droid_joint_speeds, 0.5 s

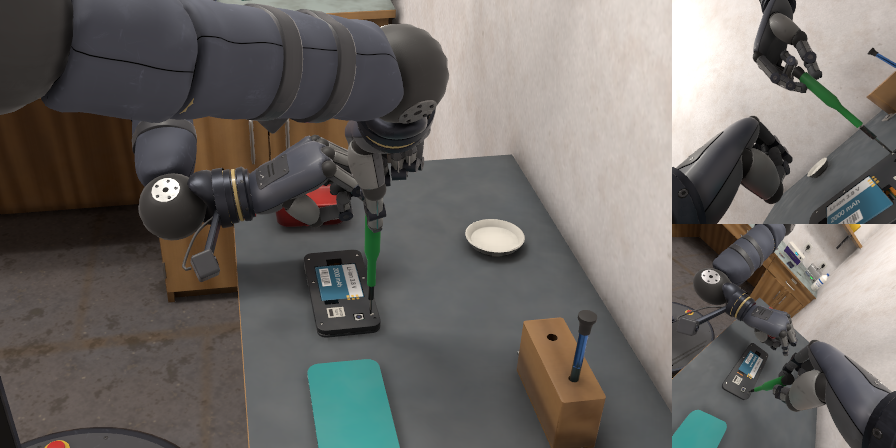R joints 67 46 -93 88 112 -50 -77, 495 -149 1023, 8 3 -100, -18 98 2, 1, tips 16 37 124, 16 62 125, 7 45 63, -10 43 56, -22 42 51. L joints 21 -2 -84 60 -76 -89 106, 490 -36 961, 83 26 -49, -51 2 -86, 0, tips 21 -44 81, 17 -48 124, 6 -44 74, -10 -40 66, -23 -38 60. Torso joints 921. Base. Camera 509 -868 1489, -6 83 -56, 100 7 -1

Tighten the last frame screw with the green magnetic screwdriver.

[0.00, 0.00, 0.00, 0.00, 0.00, 0.00, 0.00, 1.00, 0.000, 0.000, 0.000, 0.000, 0.000, 0.000, 0.000, 0.000, 0.000, 0.000, 0.000, 0.000, 0.000, 0.000, 0.000, 0.00, 0.00, 0.00, 0.00, 0.00, 0.00, 0.00, 1.00, 0.000, 0.000, 0.000, 0.000, 0.000, 0.000, 0.000, 0.000, 0.000, 0.000, 0.000, 0.000, 0.000, 0.000, 0.000, 0.000, 0.000, 0.000, 0.000]
